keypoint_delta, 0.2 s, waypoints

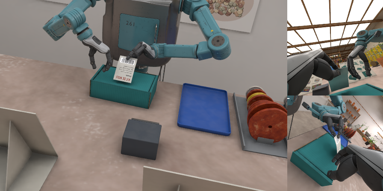R -111 620 1285, 2 100 -1, 98 -2 -21, 30, tips 15 24 124, 21 69 126, 4 69 125. L 5 583 1320, -69 39 -62, -3 83 56, 0, tips 15 -41 123, 17 -52 125, 6 -45 63. Base. Camera 747, 6 50 87, 99 -12 0

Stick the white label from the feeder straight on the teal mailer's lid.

R500500500496500501504500499t500499500i500500500m500500500 L500512502501504503501496498t501490496i502511496m500500500 B500500500
